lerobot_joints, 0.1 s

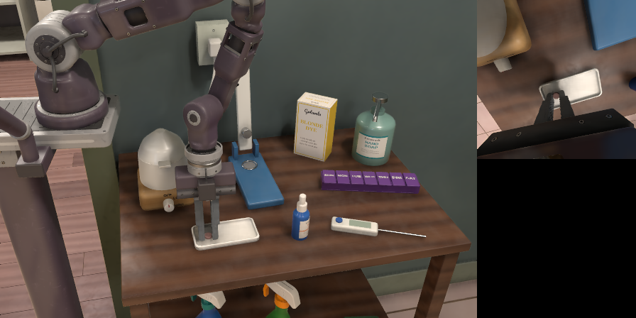R joints 7 67 7 133 33 -24 51, 348 -72 19, 1 -12 -99, 100 7 0, 15. Camera 360 -835 698, 5 83 -55, 100 -7 0
{"j1.pos": 6.7, "j2.pos": 66.8, "j3.pos": 6.8, "j4.pos": 133.3, "j5.pos": 32.6, "j6.pos": -24.4, "j7.pos": 51.3, "grip.pos": 14}

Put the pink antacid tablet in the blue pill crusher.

{"j1.pos": 6.4, "j2.pos": 66.1, "j3.pos": 6.5, "j4.pos": 133.3, "j5.pos": 32.9, "j6.pos": -23.6, "j7.pos": 51.3, "grip.pos": 9}
